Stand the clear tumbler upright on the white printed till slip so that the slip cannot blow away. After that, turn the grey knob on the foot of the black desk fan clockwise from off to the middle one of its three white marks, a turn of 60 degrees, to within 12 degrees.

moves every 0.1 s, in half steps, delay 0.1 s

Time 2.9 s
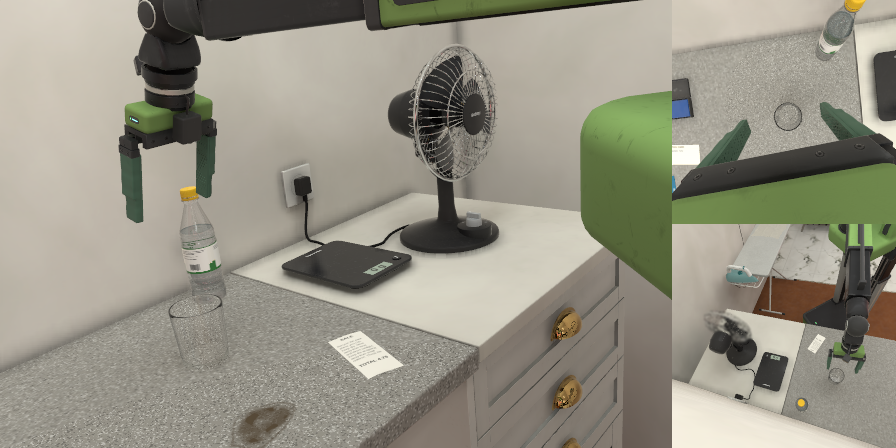C518 R434557464476595518561500579110e469493436

R500572502e495560503
R500572502e496560503
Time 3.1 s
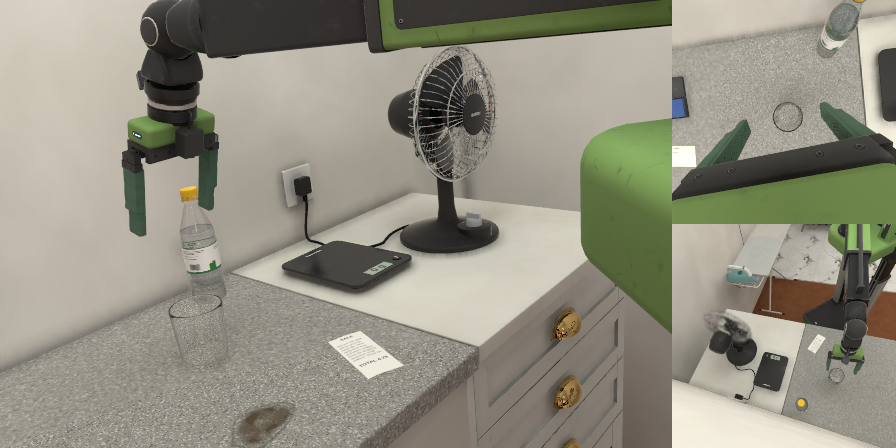C518 R433562464477596518561500579110e469498436

R500572500e498560500
R500570500e500560498
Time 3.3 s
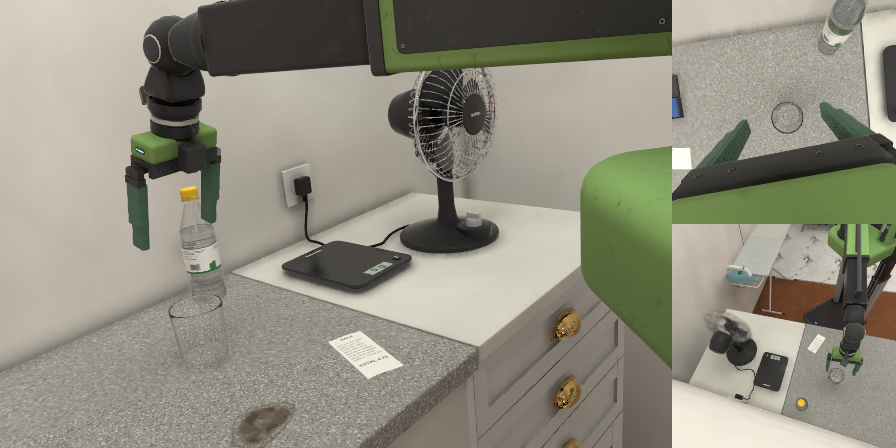C518 R434567464477596517561500579110e468503437

R500570500e500560498
R500568500e500560498
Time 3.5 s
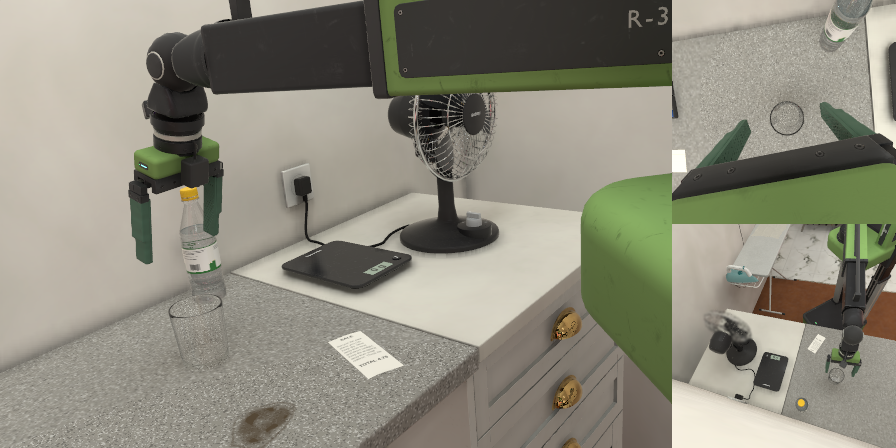C518 R433572464477596517561500579110e468508437

R500570500e500560500
R500570500e500560500
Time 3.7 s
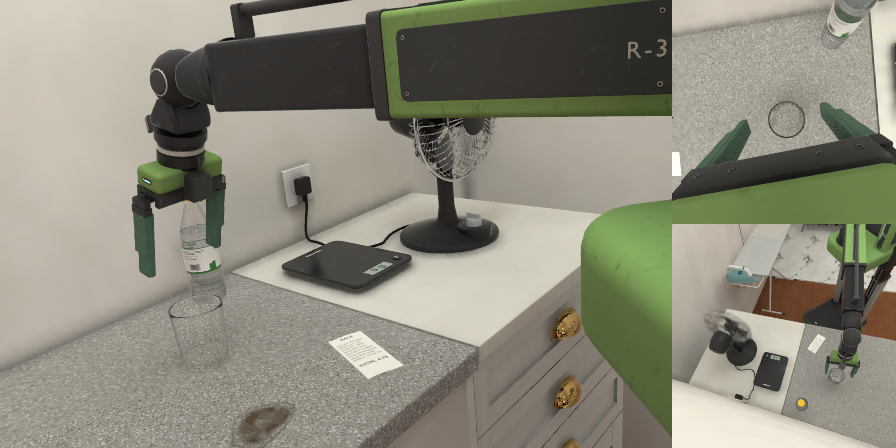C518 R433577464477596517561500579110e468513437

R500568500e500560500
R500560500e505560495
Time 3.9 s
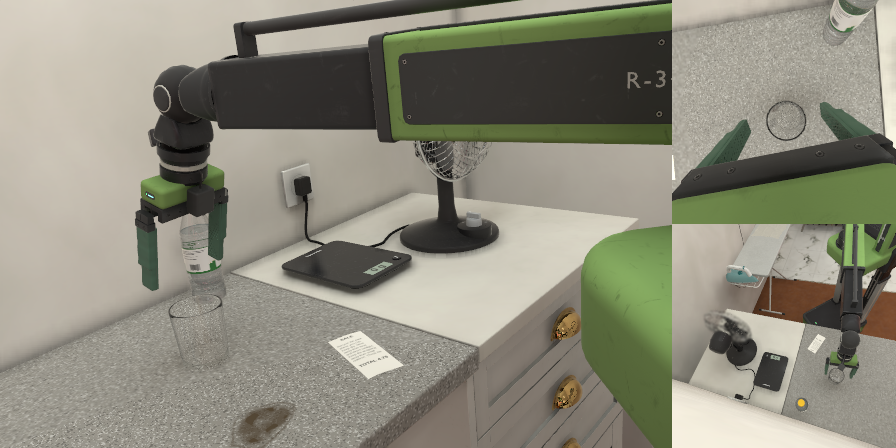C518 R433582464477596517561500579110e468518437

R500546500e507550495
R500528500e505530495
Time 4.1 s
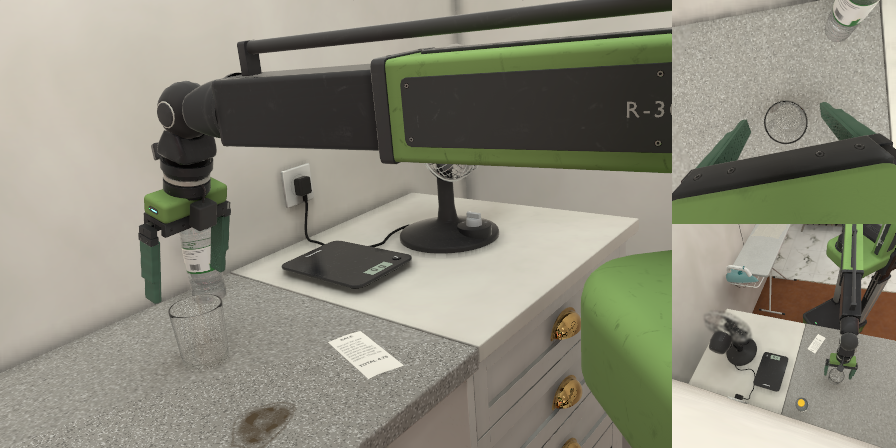C518 R433587464477596518561500579110e469523436

hold
hold
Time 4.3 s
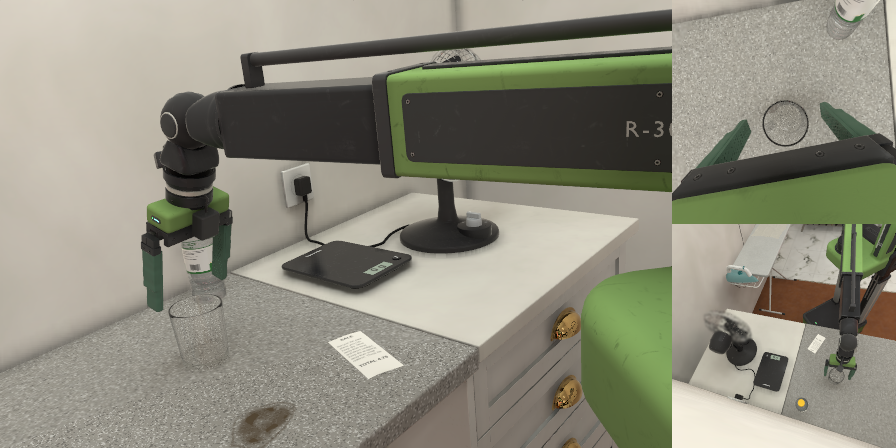C518 R433588464476595518561500579110e469524436

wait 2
R500508500e502508500
R500522500e502524500
